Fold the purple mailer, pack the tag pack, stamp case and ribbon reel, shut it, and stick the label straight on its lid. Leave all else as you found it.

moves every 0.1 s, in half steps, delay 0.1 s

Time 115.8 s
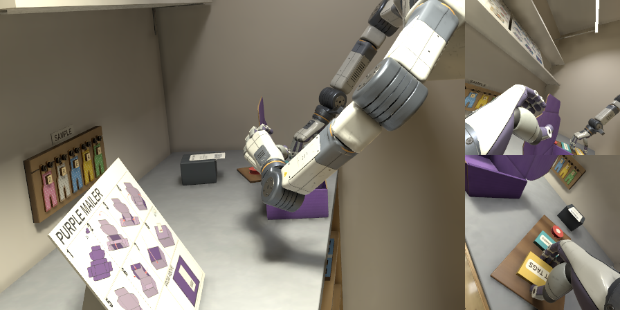C513 R553626738499600500405499469050t515512624i521578625m504578625r488577622l473590609e626516762 L518576599532512594565569469037t515479624i521427625m504427625r487426622l473424609e562539505

hold
Ri500489499
hold
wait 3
Re508508499
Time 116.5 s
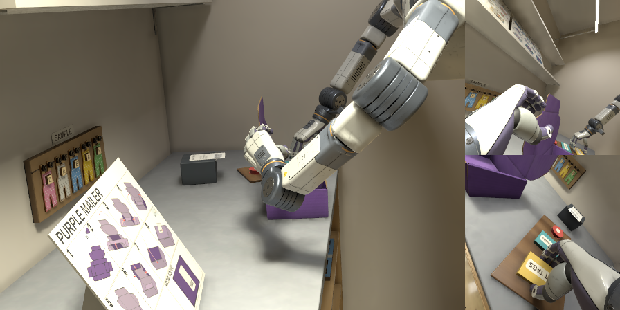C513 R552626738499600500405499469050t515512624i521577626m504577625r488576621l473590609e626516762 L518576599532512594565569469037t515479624i521427625m504427625r487426622l473424609e562539505

hold
Re515514496
Re514516495
Re516516495
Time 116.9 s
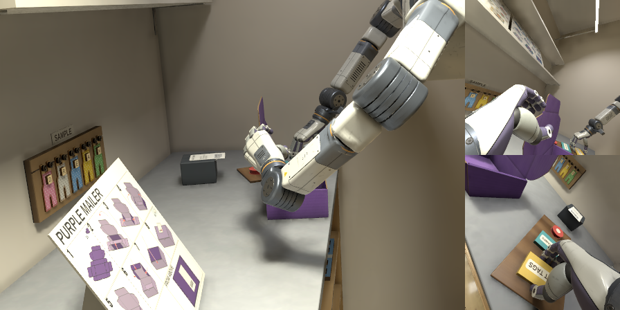C513 R552626738499600500405499469050t515512624i521577626m504577625r488576621l473590609e627517762 L518576599532512594565569469037t515479624i521427625m504427625r487426622l473424609e562539505

Re514516495
Re515516496
Re514520495
Re516520495
